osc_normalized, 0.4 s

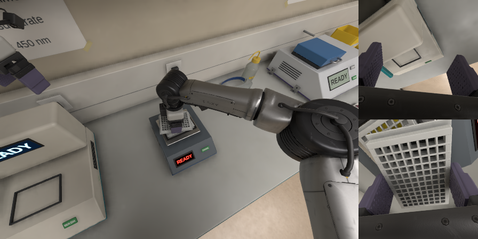R 501 113 165, 0 0 -100, -91 -41 0, 81. L 378 463 380, 0 0 -100, 0 -100 0, 94. Base. Camera 228 19 609, 53 15 -84, 27 -96 0

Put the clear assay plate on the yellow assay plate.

[0.123, -0.003, -0.044, 0.000, -0.009, 0.314, -0.51, 0.000, 0.000, 0.000, 0.000, 0.000, 0.000, -1.00, 0.000, 0.000, 0.000]
